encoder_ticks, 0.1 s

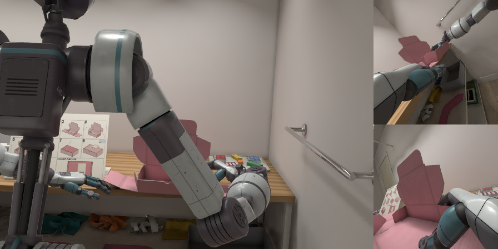R joints 18 32 22 87 112 -76 -33, 563 -422 828, 3 86 -51, 89 21 40, 84, tips 36 7 153, 29 113 154, 6 109 154. L joints 64 59 -94 132 -15 -27 56, 417 17 770, 29 -30 -91, -41 82 -40, 28, tips 88 -108 107, 43 -152 141, 8 -162 149. Torso joints 475. Base. Camera -930 -379 1329, 98 1 -17, 2 -100 3
2247,2416,2295,3042,3319,1184,1669,84,36,7,153,29,113,154,6,109,154,2778,2714,975,3550,1875,1743,2682,28,88,-108,107,43,-152,141,8,-162,149,475,0,0,2048

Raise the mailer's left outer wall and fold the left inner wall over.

2248,2403,2297,3038,3319,1189,1646,83,22,7,153,30,110,154,6,109,154,2830,2704,950,3586,1904,1691,2666,28,88,-108,107,43,-152,141,8,-162,149,475,0,0,2048
